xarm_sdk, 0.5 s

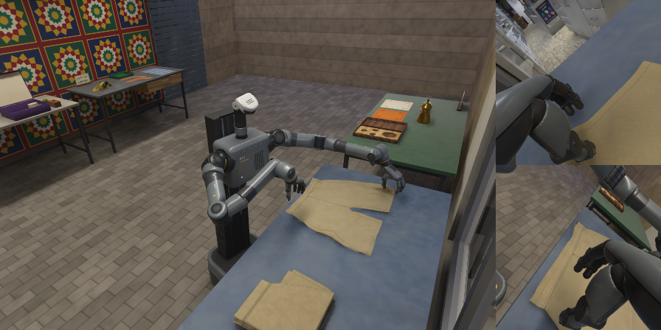R 375 53 133, 0 1 -100, -24 97 1, 63, tips 17 7 124, 27 86 125, 6 86 124, -16 86 121. L 646 560 50, 1 -6 -100, -100 -10 0, 53, tips 17 -12 123, 27 -81 125, 6 -82 125, -16 -81 121. Base. Camera 1268 -963 1071, -67 55 -49, 65 76 -5
right.set_servo_cartesian([375.3, 53.2, 132.7, 179.6, 0.2, -166.1])
right.set_gripper_position(554)
right.move_thumb(17.0, 7.1, 123.6)
right.move_index(27.1, 85.8, 124.6)
right.move_middle(5.6, 86.4, 124.5)
right.move_ring(-16.1, 86.2, 121.1)
left.set_servo_cartesian([645.7, 559.7, 50.4, -179.8, -3.6, -84.4])
left.set_gripper_position(470)
left.move_thumb(16.8, -11.8, 123.3)
left.move_index(26.7, -81.1, 124.6)
left.move_middle(5.6, -81.6, 124.8)
left.move_ring(-15.6, -80.9, 120.9)
base.move(0.0, 0.0, 0.0)

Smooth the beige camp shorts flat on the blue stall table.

right.set_servo_cartesian([375.2, 53.1, 132.8, 179.6, 0.3, -166.1])
right.set_gripper_position(552)
right.move_thumb(16.7, 6.6, 123.5)
right.move_index(27.5, 85.8, 124.6)
right.move_middle(5.6, 86.1, 124.1)
right.move_ring(-16.5, 86.6, 120.5)
left.set_servo_cartesian([633.7, 581.3, 96.7, -179.7, -3.6, -84.4])
left.set_gripper_position(462)
left.move_thumb(16.7, -12.4, 123.4)
left.move_index(26.8, -81.7, 124.4)
left.move_middle(5.6, -81.2, 124.8)
left.move_ring(-15.2, -81.3, 120.9)
base.move(-0.1, 0.0, 0.0)
